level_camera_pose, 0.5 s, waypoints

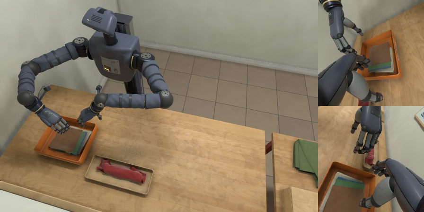R -555 986 508, 0 100 -1, 86 0 -50, 80, tips 15 -1 124, 21 94 125, 4 94 125, -12 95 122, -28 96 107. L -394 1002 542, 0 100 0, 99 0 17, 80, tips 15 1 124, 21 -94 125, 4 -94 125, -13 -94 122, -28 -95 107. Base. Camera 1219, -1 85 53, 100 1 0
R361747377500600499586500450080t500500500i500500500m500500500r500500500l500500500 L402750385500600500599500517080t500500500i500500500m500500500r500500500l500500500 B500500500

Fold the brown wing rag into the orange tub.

R371743384500600499581499441080r500501500 L424748382501600500594499533080
